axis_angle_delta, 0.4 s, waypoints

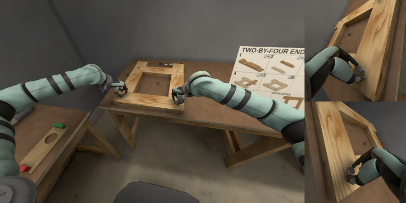R 560 -23 53, 0 -1 -100, 81 59 0, 14, tips 13 20 104, 13 58 105, 6 36 61. L 563 287 53, 0 0 -100, -81 59 0, 14, tips 13 -21 104, 13 -58 105, 5 -37 62. Base. Camera 170 18 462, 66 15 -74, 19 -98 -3

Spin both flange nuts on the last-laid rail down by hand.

right position: 0.2 0.1 -0.1; rotation: 0.00 0.00 1.00 45.4; gripper: 1.4; thumb: 0.0 0.0 0.0; index: 0.0 -0.1 0.0; middle: 0.0 0.0 0.1
left position: -0.1 0.0 -0.1; rotation: -0.01 0.00 1.00 44.3; gripper: 1.5; thumb: 0.0 0.0 0.0; index: 0.0 0.1 0.0; middle: 0.0 0.0 0.0
base: 0.0 0.0 0.0
